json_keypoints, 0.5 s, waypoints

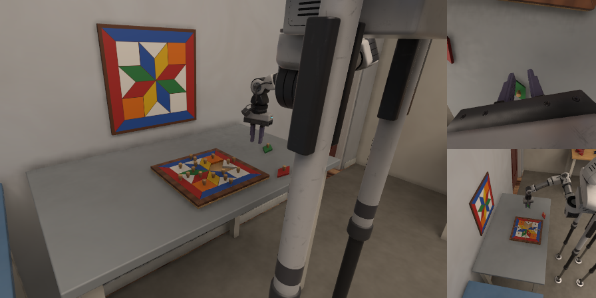R 632 -293 64, -1 1 -100, 95 32 0, 26. Base. Camera -80 493 449, 70 -60 -38, -64 -77 3
{"arm": {"points": [632.6, -293.7, 183.9, 610.0, -299.9, 64.0, 653.6, -285.2, 63.8]}, "base": [0.0, 0.0, 0.000]}

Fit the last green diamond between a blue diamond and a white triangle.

{"arm": {"points": [628.3, -368.1, 173.3, 605.8, -375.0, 53.4, 649.6, -361.0, 53.2]}}
